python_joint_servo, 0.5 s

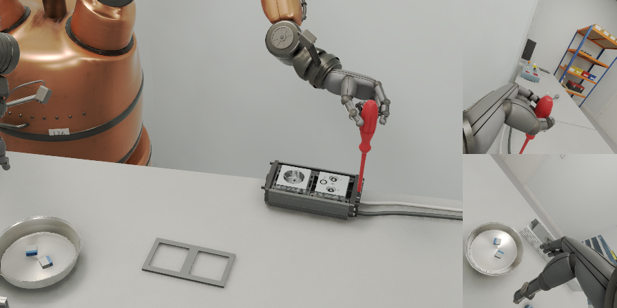R joints -34 57 -3 73 -55 39 66, 595 113 142, 0 0 -100, 100 0 0, 81, tips 13 -10 103, 18 89 104, 3 90 105, -11 90 102. L joints 92 33 51 99 12 -38 34, 426 711 224, 92 27 -28, 28 -96 1, 15, tips 13 -20 104, 13 -58 105, 5 -37 61, -9 -34 54. Torso joints 18. Camera 1452 640 987, -76 -12 -64, -16 99 0
right.servo_j([-0.588, 0.990, -0.054, 1.274, -0.960, 0.683, 1.160])
right.gripper.move(0.081)
right.move_thumb(0.013, -0.010, 0.103)
right.move_index(0.018, 0.089, 0.104)
right.move_middle(0.003, 0.090, 0.105)
right.move_ring(-0.011, 0.090, 0.102)
left.servo_j([1.604, 0.571, 0.890, 1.722, 0.202, -0.671, 0.596])
left.gripper.move(0.015)
left.move_thumb(0.013, -0.020, 0.104)
left.move_index(0.013, -0.058, 0.105)
left.move_middle(0.005, -0.037, 0.061)
left.move_ring(-0.009, -0.034, 0.054)
torso.move(0.018)

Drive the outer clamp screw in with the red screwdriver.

right.servo_j([-0.587, 0.989, -0.054, 1.275, -0.960, 0.682, 1.161])
left.servo_j([1.061, 0.746, 0.699, 1.396, 0.940, -1.503, 0.294])
left.move_thumb(0.012, -0.020, 0.104)
left.move_middle(0.006, -0.037, 0.062)
